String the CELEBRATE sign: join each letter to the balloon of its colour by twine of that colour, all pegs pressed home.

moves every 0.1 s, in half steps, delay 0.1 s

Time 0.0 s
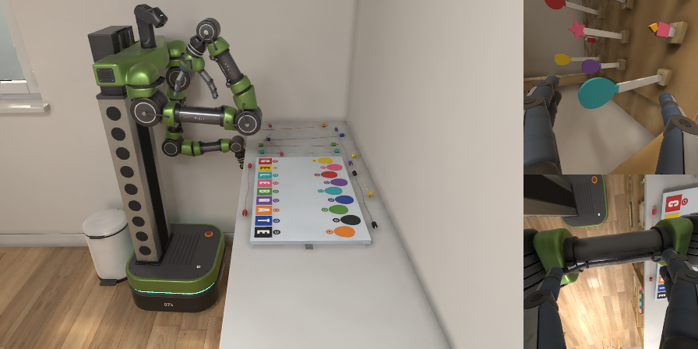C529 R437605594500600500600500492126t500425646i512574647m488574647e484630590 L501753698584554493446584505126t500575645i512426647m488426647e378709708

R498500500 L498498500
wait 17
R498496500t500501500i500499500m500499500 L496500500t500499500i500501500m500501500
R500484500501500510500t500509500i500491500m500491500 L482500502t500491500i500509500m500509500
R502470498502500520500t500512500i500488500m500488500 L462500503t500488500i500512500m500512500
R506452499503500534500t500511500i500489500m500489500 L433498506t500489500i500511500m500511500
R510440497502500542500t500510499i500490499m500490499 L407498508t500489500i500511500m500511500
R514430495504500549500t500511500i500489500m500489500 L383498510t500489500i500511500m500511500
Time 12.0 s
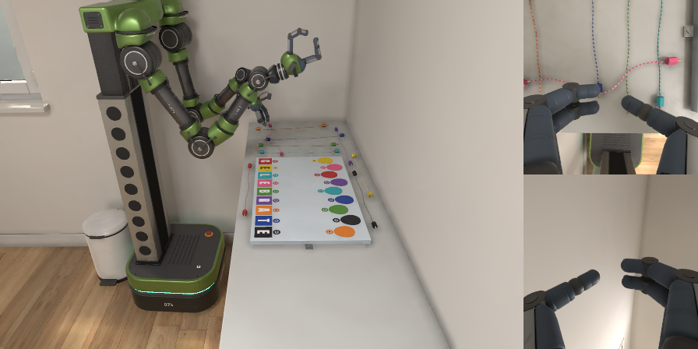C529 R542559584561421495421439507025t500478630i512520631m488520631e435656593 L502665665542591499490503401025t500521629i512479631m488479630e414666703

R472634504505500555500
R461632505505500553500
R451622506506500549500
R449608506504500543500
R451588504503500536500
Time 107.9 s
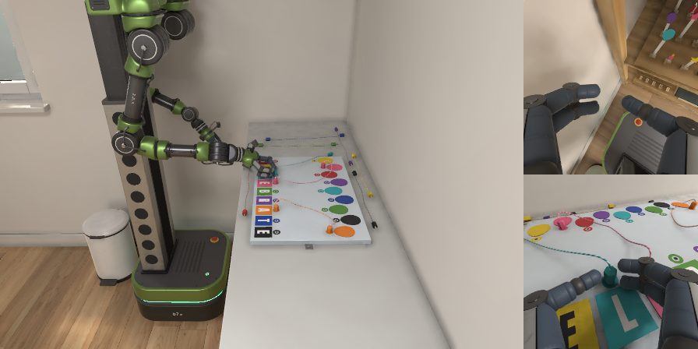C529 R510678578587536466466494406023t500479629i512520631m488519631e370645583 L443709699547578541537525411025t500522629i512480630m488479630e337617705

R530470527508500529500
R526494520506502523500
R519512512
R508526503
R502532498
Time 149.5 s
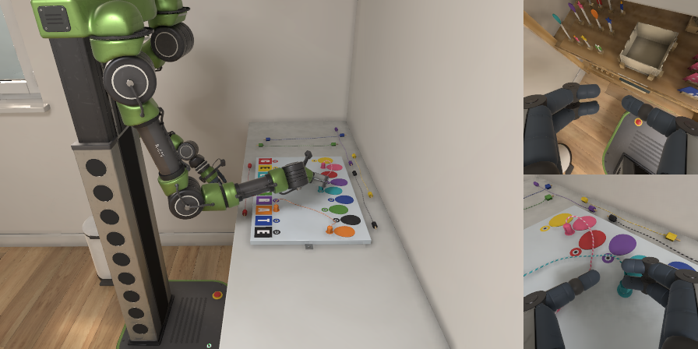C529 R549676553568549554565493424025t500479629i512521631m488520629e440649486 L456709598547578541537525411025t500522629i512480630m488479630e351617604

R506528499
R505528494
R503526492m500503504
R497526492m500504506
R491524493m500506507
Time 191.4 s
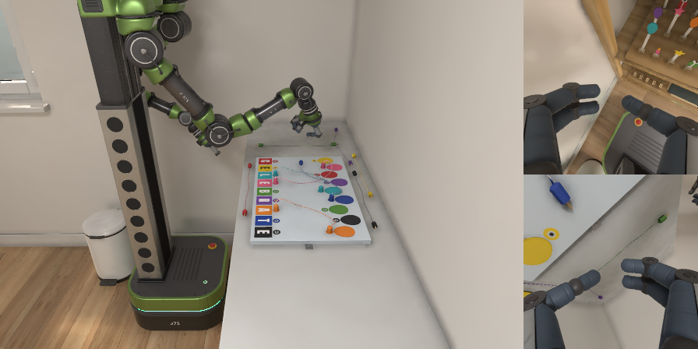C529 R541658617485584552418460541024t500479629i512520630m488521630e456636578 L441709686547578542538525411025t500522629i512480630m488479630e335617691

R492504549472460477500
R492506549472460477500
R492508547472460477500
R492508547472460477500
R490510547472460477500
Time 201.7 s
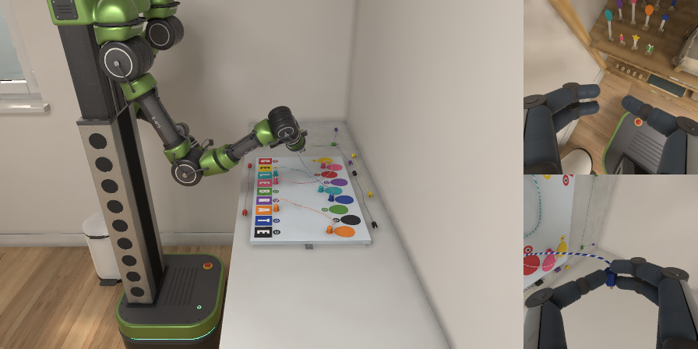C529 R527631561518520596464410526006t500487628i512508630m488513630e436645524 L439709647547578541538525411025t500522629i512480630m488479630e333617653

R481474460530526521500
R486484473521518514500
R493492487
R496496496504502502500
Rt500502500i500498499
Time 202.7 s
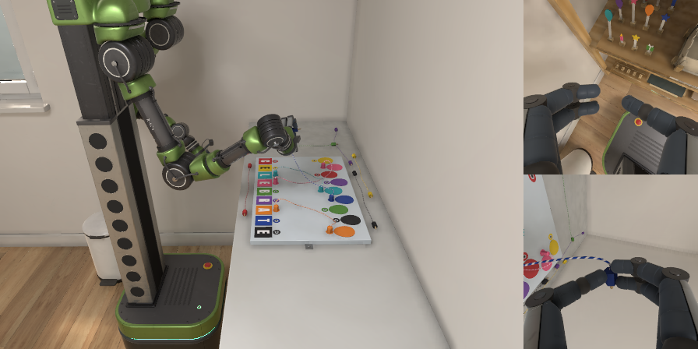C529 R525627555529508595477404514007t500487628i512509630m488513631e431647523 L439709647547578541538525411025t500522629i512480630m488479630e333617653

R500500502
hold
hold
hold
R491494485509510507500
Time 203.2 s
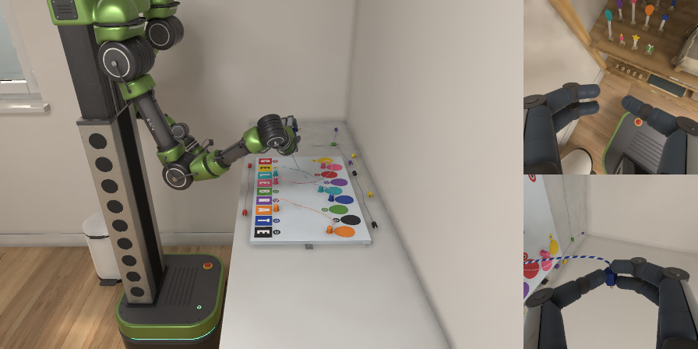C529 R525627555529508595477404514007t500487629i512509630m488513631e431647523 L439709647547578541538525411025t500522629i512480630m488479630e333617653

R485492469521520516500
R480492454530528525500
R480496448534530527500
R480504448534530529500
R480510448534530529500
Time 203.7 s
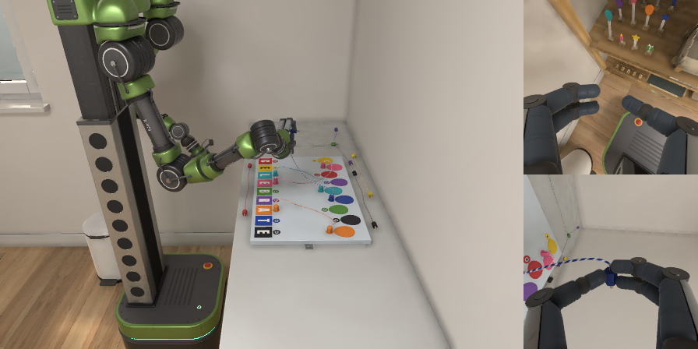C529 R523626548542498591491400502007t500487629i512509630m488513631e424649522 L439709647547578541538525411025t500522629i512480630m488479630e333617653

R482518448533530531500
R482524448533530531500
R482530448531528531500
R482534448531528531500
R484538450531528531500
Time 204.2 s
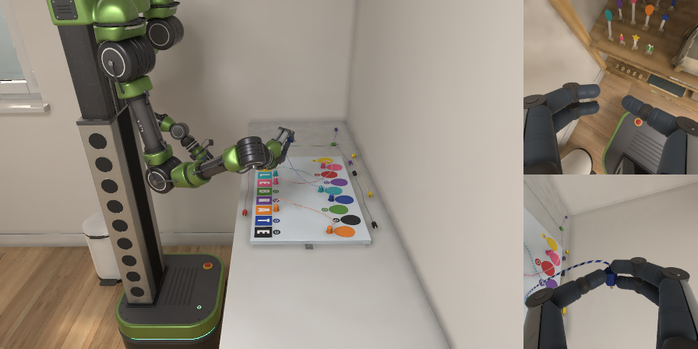C529 R520630538560490579509402480007t500487629i512509630m488513631e414651524 L439709647547578541538525411025t500522629i512480630m488479630e333617653

R486540451531528531500
R486544451531528533500
R486544453531528533500
R486546453531528533500
R486546453533528533500
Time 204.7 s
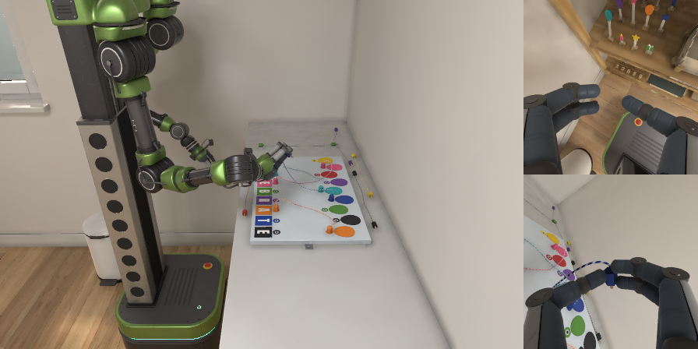C529 R518638528576490564524413457007t500487629i512509630m488513631e407651527 L439709647547578541538525411025t500522629i512480630m488479630e333617653

R486548455533528535500
R488550455533528535500
R488552457531528535500
R488552459531528533500
R485552461531526533500
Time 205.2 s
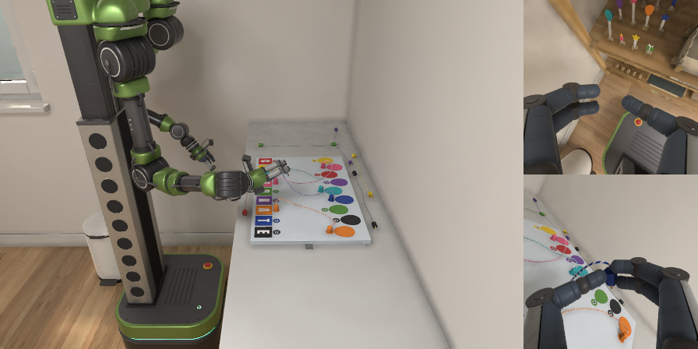C529 R515648518589497546532431434007t500487629i512509630m488513631e402652530 L439709647547578541538525411025t500522629i512480630m488479630e333617653

R487552461531526535500
R487552463531526535500
R487554465533526535500
R489556469533526535500
R489556471533526535500
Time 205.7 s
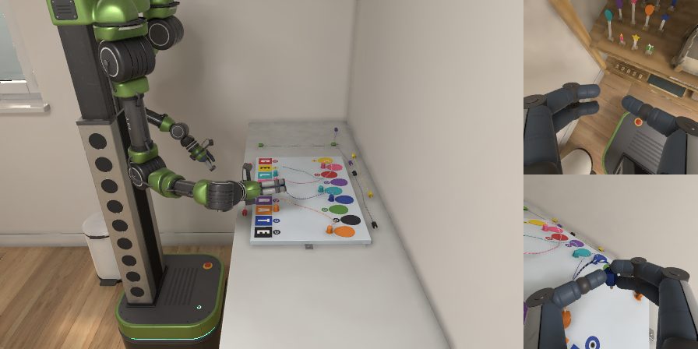C529 R513657511594508532532452418007t500487629i512509630m488513631e399651532 L439709647547578541538525411025t500522629i512480630m488479630e333617653

R490556475531526533500
R490558477531526533500
R492556481529524531500
R491550485528522529500
R493540487522518524500
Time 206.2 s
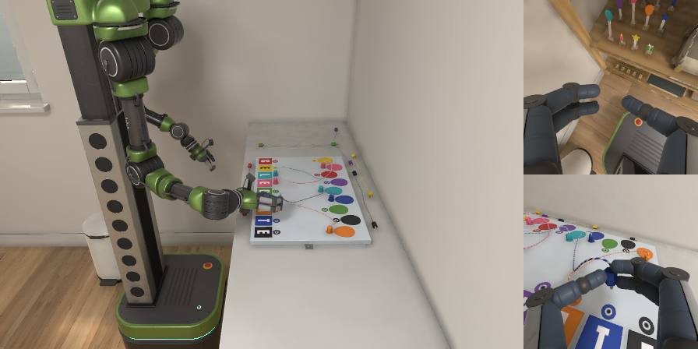C529 R511669506595524519525478405007t500487629i512509630m488513631e397651534 L439709647547578541538525411025t500522629i512480630m488479630e333617653

R495532492518514520500
hold
R498510498
hold
hold
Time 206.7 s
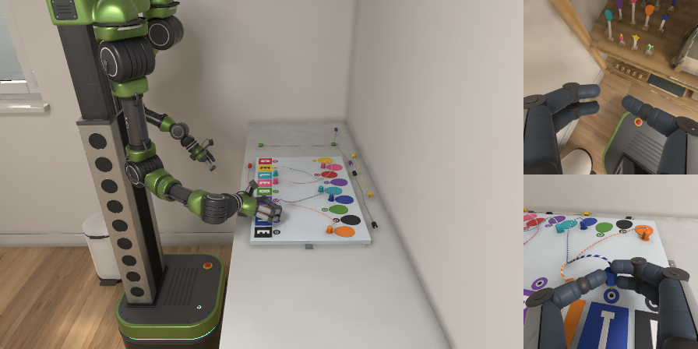C529 R510675504593534514518492402007t500487629i512509630m488513631e397651535 L439709647547578541538525411025t500522629i512480630m488479630e333617653

hold
hold
hold
hold
R502500500
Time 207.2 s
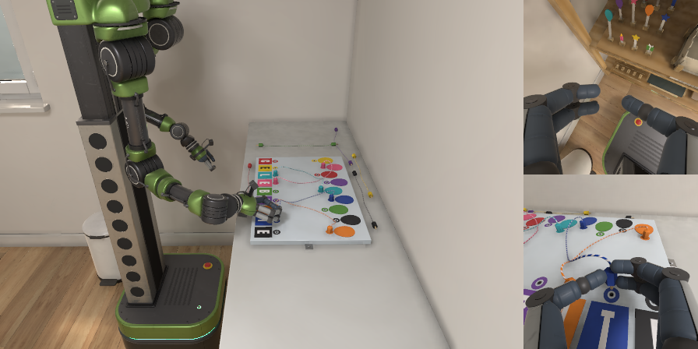C529 R510675504593534514518492402007t500487629i512509630m488513631e397651535 L439709647547578541538525411025t500522629i512480630m488479630e333617653

hold
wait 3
R492504499502502500500
R486508497504502502500
R488512497
R494514499
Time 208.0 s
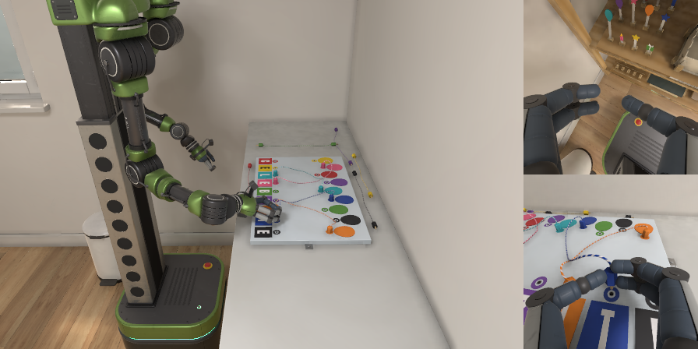C529 R510676503593534514517493402007t500487629i512509630m488513631e396651535 L439709647547578541538525411025t500522629i512480630m488479630e333617653

R502514502
R504514502
R504510500
R502508500
R496506500
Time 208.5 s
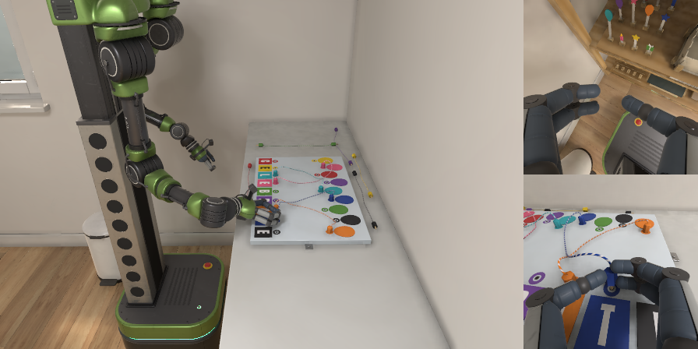C529 R510678504593535514517494402007t500487629i512509630m488513631e396651535 L439709647547578541538525411025t500522629i512480630m488479630e333617653

R490506499
R486506499
R484508499i500498500
R486508499
R490508497m500499499
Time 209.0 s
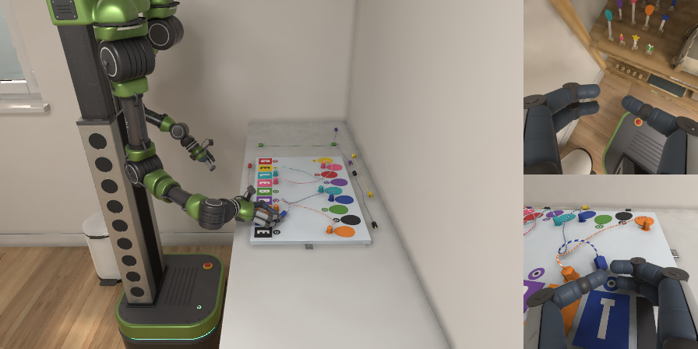C529 R508680503593535514517494402005t500488629i512507630m488512630e395651536 L439709647547578541538525411025t500522629i512480630m488479630e333617653

R494506497t500502501i500498501m500497500
R496506500t500504501i500497501m500496501
Rm500496501
Rt500505500m500495500
R500500500t500501499i500499499m500499499
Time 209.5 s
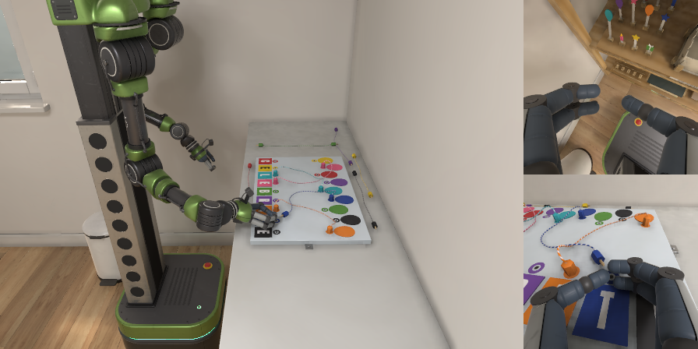C529 R507681503593535514517494402000t500491630i512504631m488508631e395651536 L439709647547578541538525411025t500522629i512480630m488479630e333617653

Rt500503499i500498499m500498499
Rt500504497i500497498m500497498
Rt500504498
R500488500t500501499i500500499m500500499
R500472500t500493501i500507500m500507501
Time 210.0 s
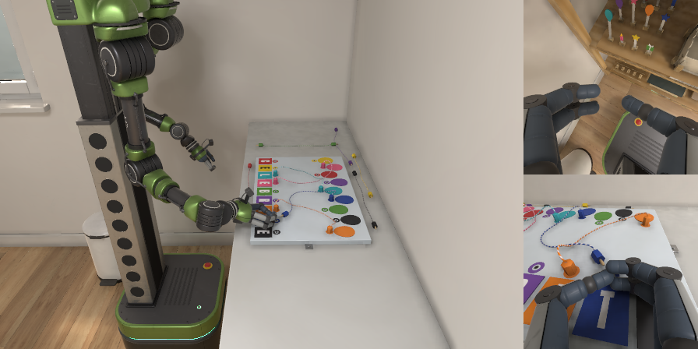C529 R507681503593535514517494402000t500495628i512503630m488505629e395651536 L439709647547578541538525411025t500522629i512480630m488479630e333617653

R500456500t500486501i500515500m500513501
R500446500t500485501i500516501m500514501
R500442500
R500442502
R500454502
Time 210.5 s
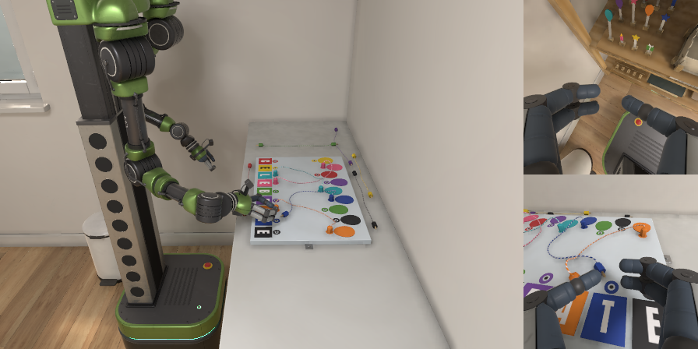C529 R507671503593535514517494402024t500479629i512520631m488520630e395651537 L439709647547578541538525411025t500522629i512480630m488479630e333617653

R500470500
R500486500
hold
hold
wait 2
B500495500
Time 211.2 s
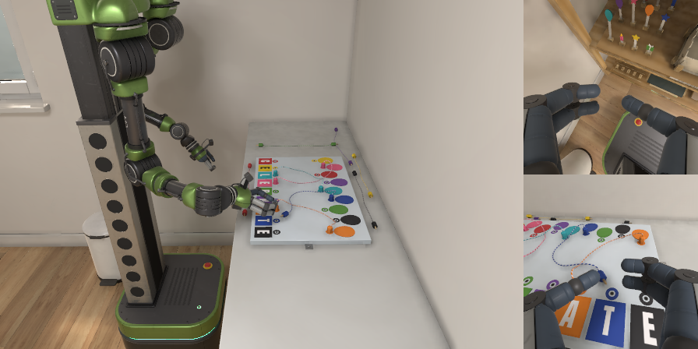C529 R507668503593535514517494402025t500478629i512520631m488521630e395651537 L439709647547578541538525411025t500522629i512480630m488479630e333617653

B500487500
B500476500
B500468500
B500459500
B500452499
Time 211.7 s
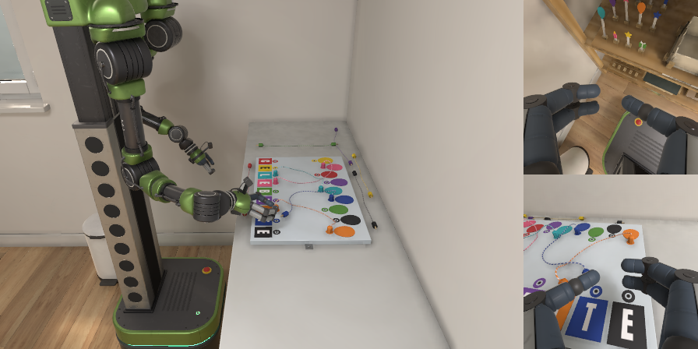C529 R506668491593535514517494402025t500478629i512520631m488521630e395651524 L439709635547578541538524411025t500522629i512480630m488479630e333617640

B500445499
B500440499
B500435500
B500431500
B500429500
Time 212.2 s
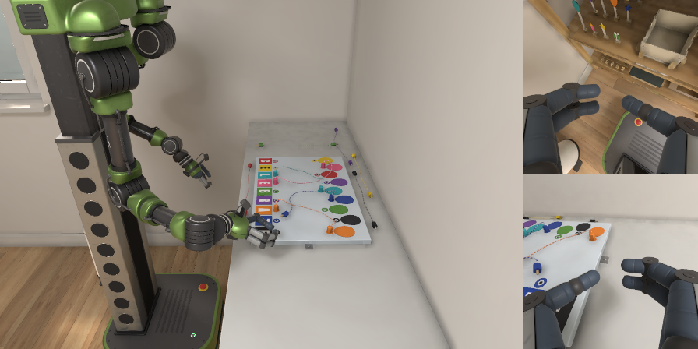C529 R505668459593535514517494402025t500478629i512520631m488521630e393651492 L438709603547578541538524411025t500522629i512480630m488479630e332617609

B500428499
B500429499
B500430499
B500433500
B500437500
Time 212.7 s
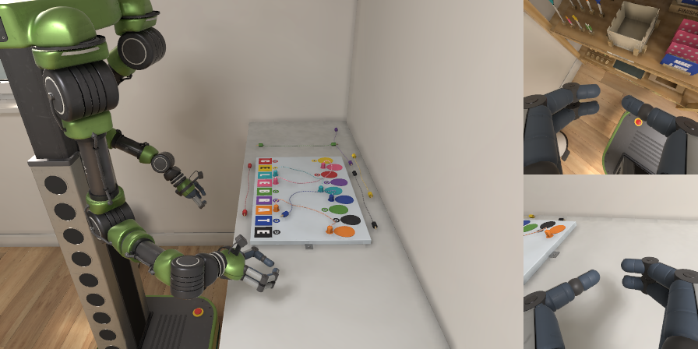C529 R504668422593535514516494402025t500478629i512520631m488521630e392651456 L437709566547578541537525411025t500522629i512480630m488479630e331617573

B500442500
B500448499
B500455499
B500463500
B500471500
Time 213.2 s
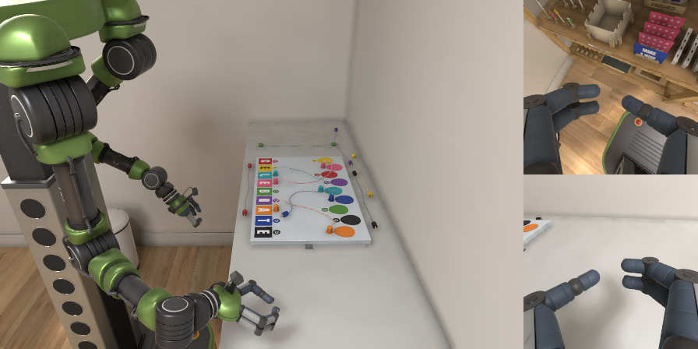C529 R503668396593535513516494402025t500478629i512520631m488521630e391651430 L436709540547578541537525411025t500522629i512480630m488479630e330617547

B500480500
B500490500
hold
hold
R504492528497496506500 B500500500
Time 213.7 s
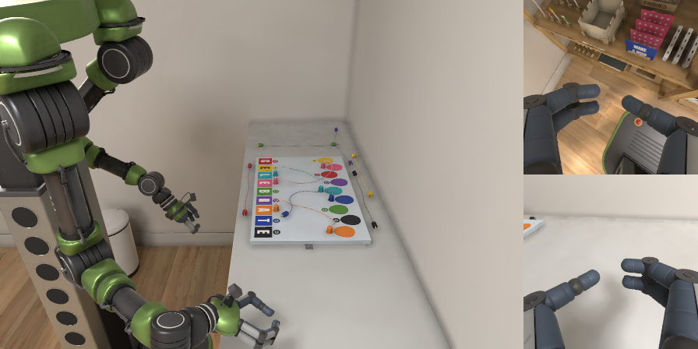C529 R503668391593535513516494402025t500478629i512520631m488521630e391651425 L436709535547578541537525411025t500522629i512480630m488479630e330617542

R507488553495492514500
R513482585492486523500
R516478612489482529500
R519476630489478533500
R520478640487478535500
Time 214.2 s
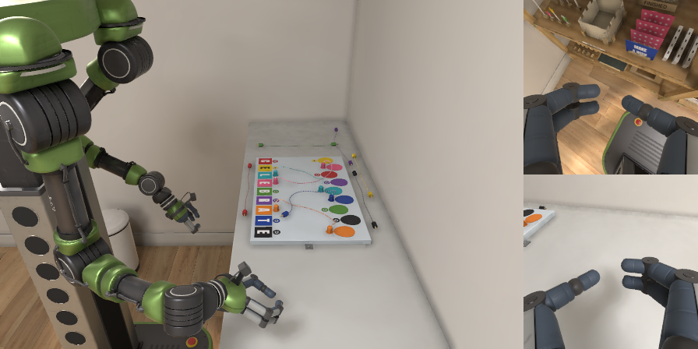C529 R504665404587546518524492403025t500478629i512520631m488521630e389651424 L436709535547578541537525411025t500522629i512480630m488479630e330617541

R520482642487478535500
R520486640485480535500
R520490640487480533500
R522492640485480533500
R522494642485480533500
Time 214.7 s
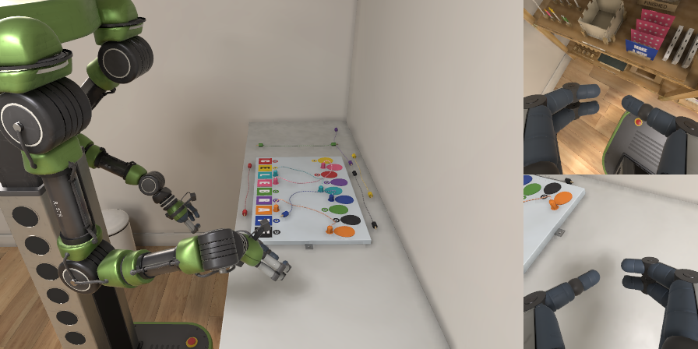C529 R509663434569569524540491409025t500478629i512520631m488521630e397652418 L436709535547578541537525411025t500522629i512480630m488479630e330617541

R521496644485482533500
R521500644485482533500
R521500644485482533500
R522504642483482535500
R522506642481482534500
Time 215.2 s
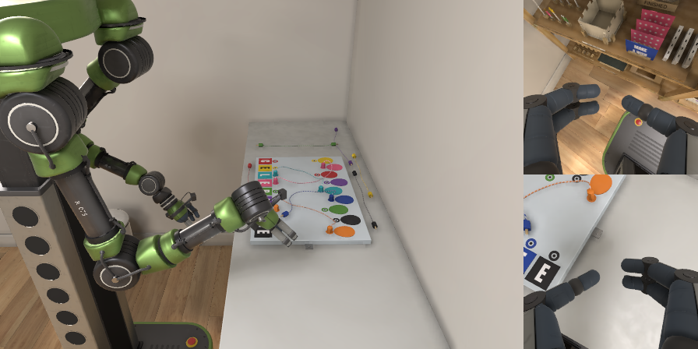C529 R513664462549585522553492416025t500478629i512520631m488521630e417650421 L436709535547578541537525411025t500522629i512480630m488479630e330617541

R522508642479482534500
R520510640477480536500
R518512634477480536500
R517514628477478536500
R516518620475478536500
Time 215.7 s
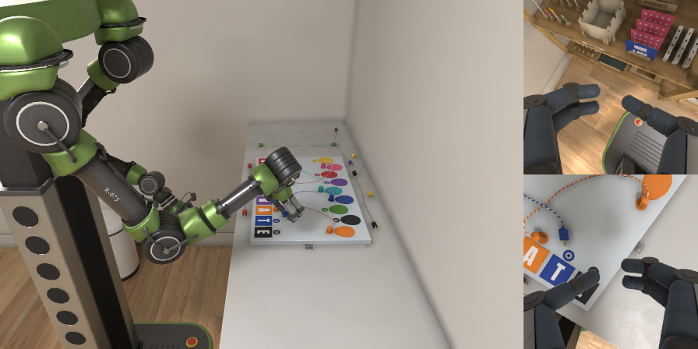C529 R516667489524596512565493424025t500478629i512520631m488521630e440640436 L436709536547578541537525411025t500522629i512480630m488479630e330617541

R514520612475476534500
R510520595477478532500
R503518579479480528500
R497512560482482523500
R494508544486486517500
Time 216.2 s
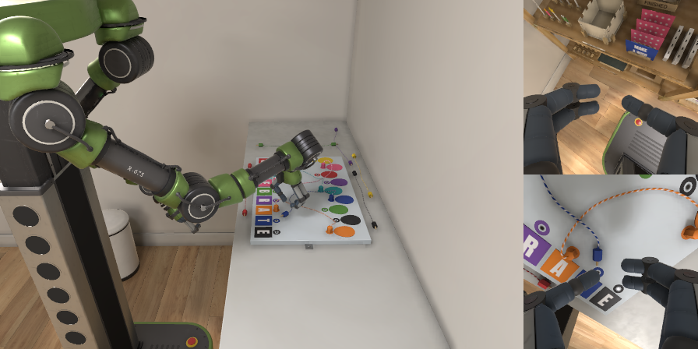C529 R518671507502600499576497435025t500478629i512520631m488521630e456623453 L436709536547578541537525411025t500522629i512480630m488479630e330617541

R492502525
hold
R496500502500498502500
hold
hold
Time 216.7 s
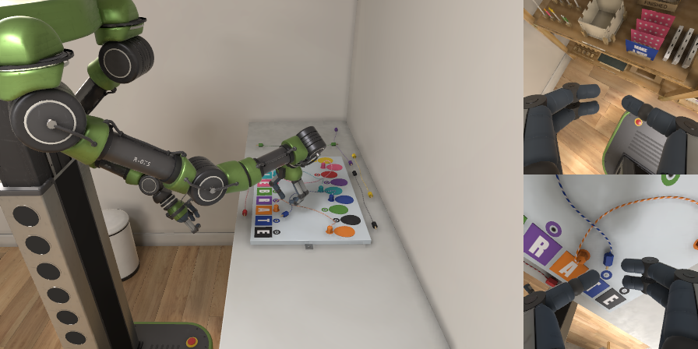C529 R517671511498600495579499438025t500478629i512520631m488521630e459618456 L436709536547578541537524411025t500522629i512480630m488479630e330617541

hold
R494522499
R488546499
R490560497
R497556494
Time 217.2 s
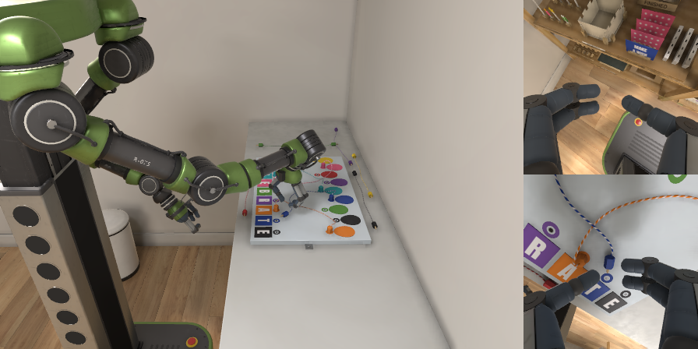C529 R517675511497600495579499439025t500478629i512520631m488521630e459618457 L436709536547578541537524411025t500522629i512480630m488479630e330617541

R505542490
R509530489
R511520489
R511514489
R509514489
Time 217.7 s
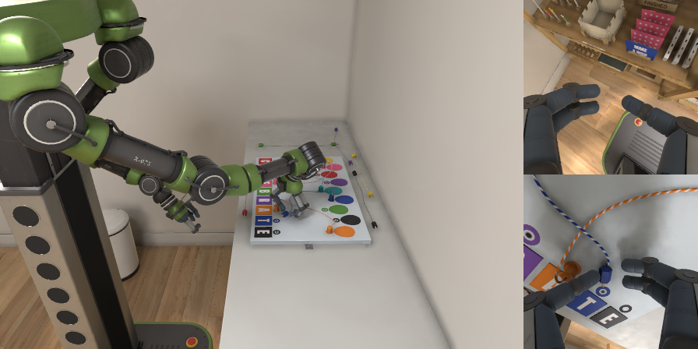C529 R518683509497600495579499439025t500478629i512520631m488521630e460617456 L436709536547578541537524411025t500522629i512480630m488479630e330617541

R509514489
hold
R503506494
hold
hold
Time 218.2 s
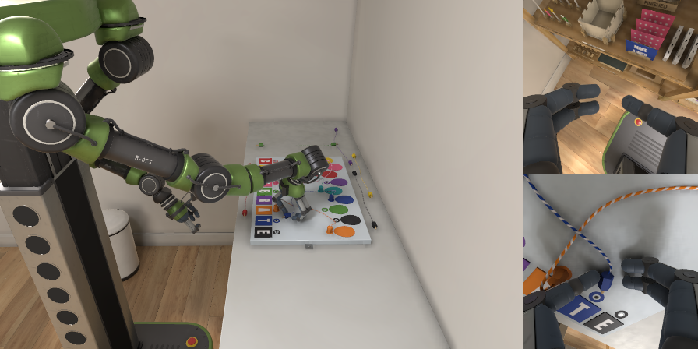C529 R520685508498600495579499439025t500478629i512520631m488521630e462616456 L436709536547578541537524411025t500522629i512480630m488479630e330617541

Rt500500501
hold
hold
hold
hold
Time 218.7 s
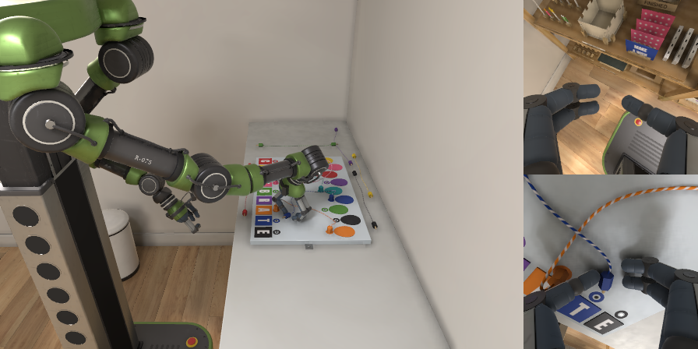C529 R520685508498600495579499439025t500478629i512520631m488521630e462616456 L436709536547578541537524411025t500522629i512480630m488479630e330617541

Rt500505500i500495500m500495500
hold
Rt500505500i500495500m500495500
Rt500505500i500495499m500495500
Ri500495499m500495500
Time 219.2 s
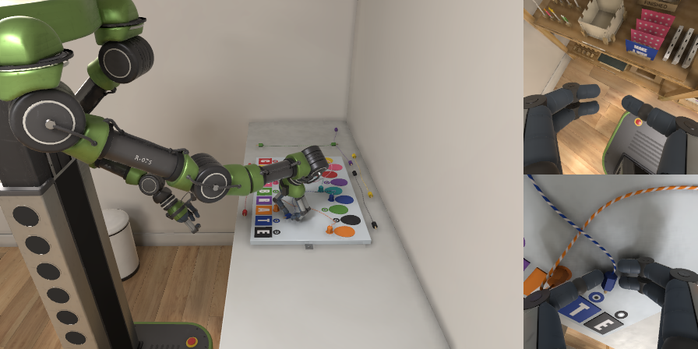C529 R520685508498600495579499439014t500484629i512515631m488515630e462616456 L436709536547578541537524411025t500522629i512480630m488479630e330617541

Rt500504501i500495500m500495500
Rt500499500i500495500m500501500
Rt500499500i500495500
Ri500495500m500501500
Ri500495500
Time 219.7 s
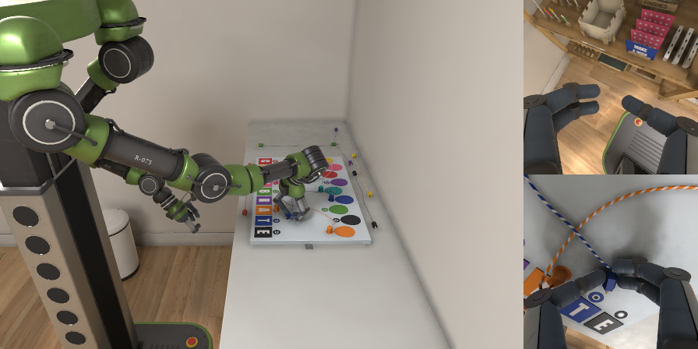C529 R520685508498600495579499439010t500485629i512509631m488515631e462616456 L436709536547578541537524411025t500522629i512480630m488479630e330617541

Ri500495500
Ri500494500
Ri500494500
Ri500499499m500499499
Rt500502499i500499498m500497498
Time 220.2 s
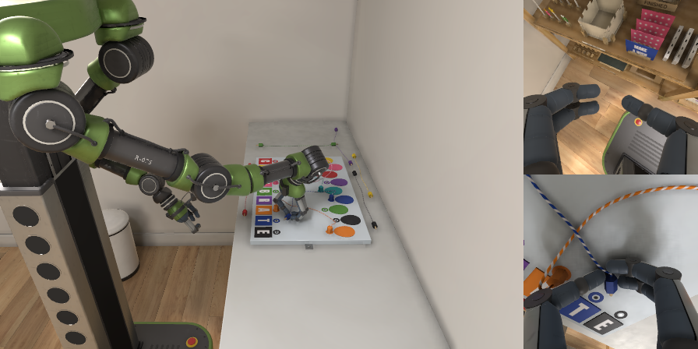C529 R520685508498600495579499439006t500485629i512502631m488515631e462616456 L436709536547578541537524411025t500522629i512480630m488479630e330617541

Rt500504498i500498498m500495498
R498496498
R498488498
R500480498502500498500t500501500m500499500
R502476500507500495500t500500501i500501500
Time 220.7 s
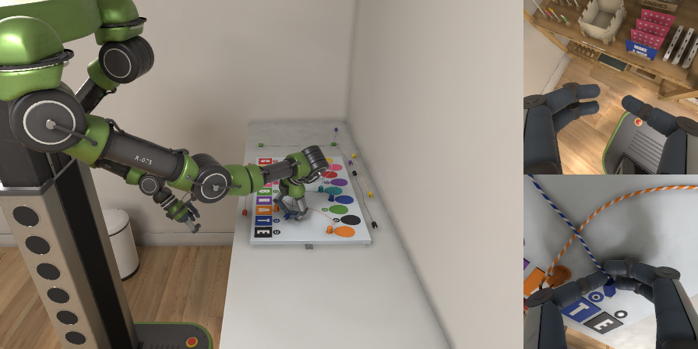C529 R520684508498600495579499439001t500488628i512501629m488511630e461616456 L436709536547578541537524411025t500522629i512480630m488479630e330617541

R504476500511500491500
R506474503519500486500
R506470503526500480500
R506462503532500475500i500499500
R504456500537498471500
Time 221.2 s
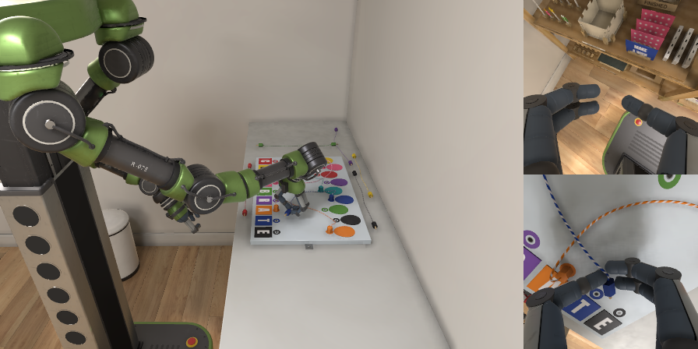C529 R521679509508599508579499438002t500487629i512502629m488511630e456624451 L436709536547578541537524411025t500522629i512480630m488479630e330617541

R502454500539498469500
R498456498539498467500t500501500
R494458497539498467500
R488460495539498467500
R481464492539498467500
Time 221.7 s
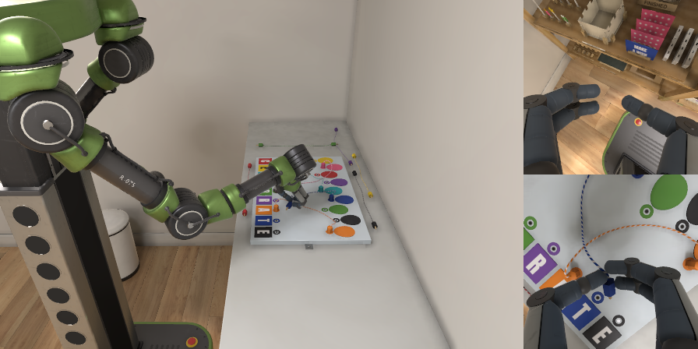C529 R522671510528590533579498439002t500488629i512502630m488511630e445636442 L436709536547578541537524411025t500522629i512480630m488479630e330617541

R473472488539498467500
R467482487539498467500
R461492485539498467500
R457502482539500467500
R455512482539500467500
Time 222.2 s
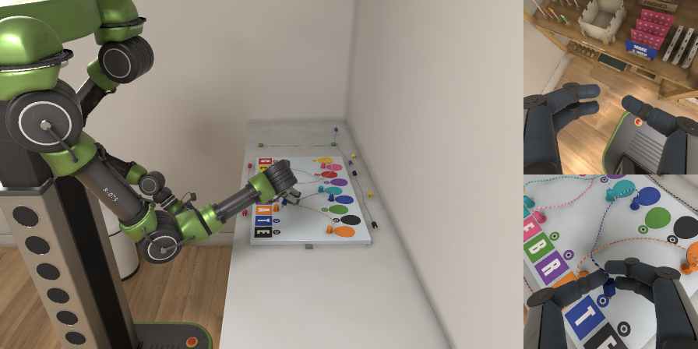C529 R516667508545571555579496439002t500488629i512502630m488511630e429645432 L436709536547578541537524411025t500522629i512480630m488479630e330617541

R459522482539500465500
R465530485537502465500
R473534488533502469500
R479536492529504472500
R487534493524504476500
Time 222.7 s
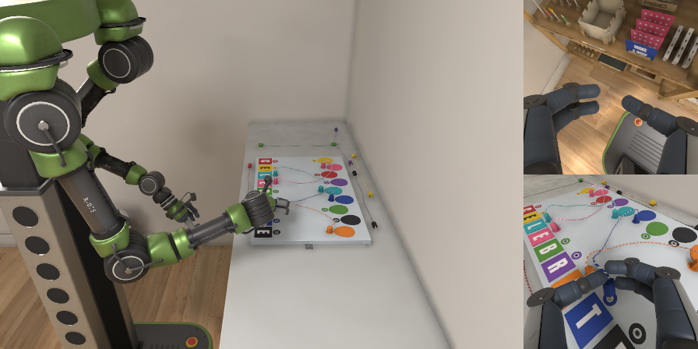C529 R510672506558545568578494438002t500488629i512502630m488511630e412650424 L436709535547578541537525411025t500522629i512480630m488479630e330617541

R491528493518504481500
R494518495
R496510496505502494500
hold
hold
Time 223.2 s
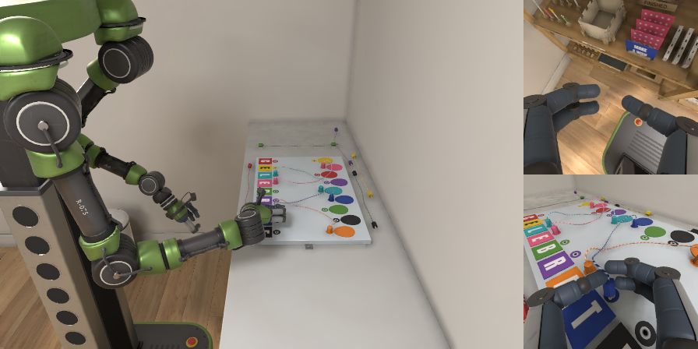C529 R509675505563534570576493436002t500488629i512502630m488511630e408651422 L436709536547578541537525411025t500522629i512480630m488479630e330617541

R500500500
hold
R500498500502500500500
R502496500510502497500
R504496500519502494500
R506498501521502490500
R506500501519500488500
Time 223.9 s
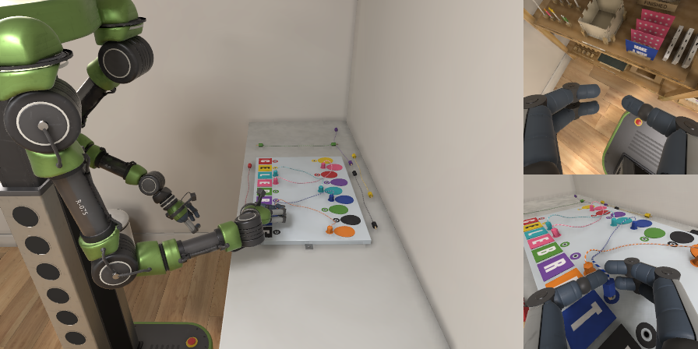C529 R510675506564529571576495435002t500488629i512502630m488511630e408651422 L436709536547578541537525411025t500522629i512480630m488479630e330617541

R504502500513500491500
hold
hold
hold
hold
